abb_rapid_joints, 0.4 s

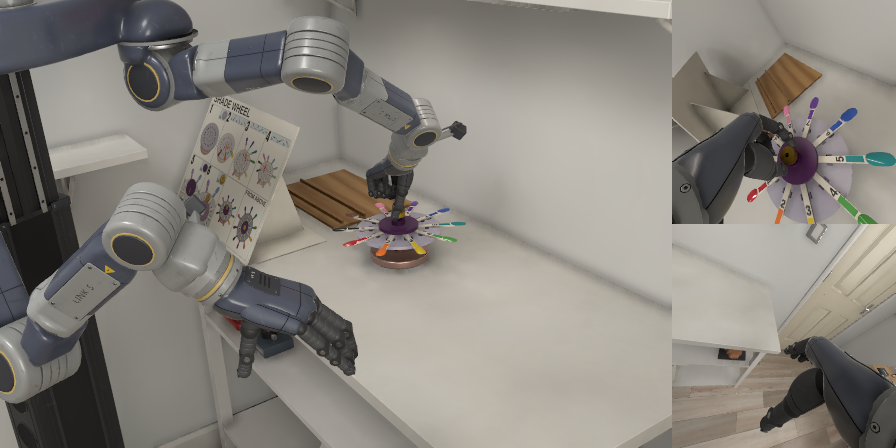R joints 2 42 -9 87 31 -92 -19, 568 -68 1009, 1 13 -99, 77 63 9, 96, tips 15 -12 123, 21 106 124, 4 106 125, -13 107 122, -28 104 102. L joints 10 96 125 79 30 53 -83, 301 559 903, 0 0 -100, 89 -46 0, 5, tips 0 -33 125, 31 -62 126, 7 -44 70, -10 -42 62, -22 -41 56. Torso joints 615. Base. Camera 1067 -600 1496, -57 71 -41, 80 60 -7
T_ROB_R: MoveAbsJ [2.1,42.5,-9.4,87.1,31.2,-92.1,-19.2], vmax, fine, tool0;
T_ROB_R: g_MoveTo 96.0;
T_ROB_R: Set_thumb [14.9,-12.0,123.1];
T_ROB_R: Set_index [21.1,105.6,124.2];
T_ROB_R: Set_middle [3.9,106.3,125.3];
T_ROB_R: Set_ring [-12.6,106.7,121.6];
T_ROB_R: Set_little [-28.1,104.4,102.2];
T_ROB_L: MoveAbsJ [9.7,96.1,125.3,78.6,29.9,53.2,-82.6], vmax, fine, tool0;
T_ROB_L: g_MoveTo 5.1;
T_ROB_L: Set_thumb [-0.3,-32.8,124.7];
T_ROB_L: Set_index [31.1,-61.5,126.0];
T_ROB_L: Set_middle [6.6,-44.2,69.6];
T_ROB_L: Set_ring [-10.0,-41.7,62.1];
T_ROB_L: Set_little [-21.8,-41.1,55.7];
Set_torso [615.4];
Set_base [0.0,0.0,0.0];

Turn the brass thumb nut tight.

T_ROB_L: MoveAbsJ [9.7,96.1,125.3,78.6,29.9,53.1,-82.6], vmax, fine, tool0;
T_ROB_L: g_MoveTo 18.9;
T_ROB_L: Set_thumb [17.1,-23.3,124.8];
T_ROB_L: Set_index [15.3,-70.0,126.2];
T_ROB_L: Set_middle [6.6,-44.2,69.8];
T_ROB_L: Set_ring [-10.0,-41.6,61.7];
T_ROB_L: Set_little [-21.5,-41.1,55.7];
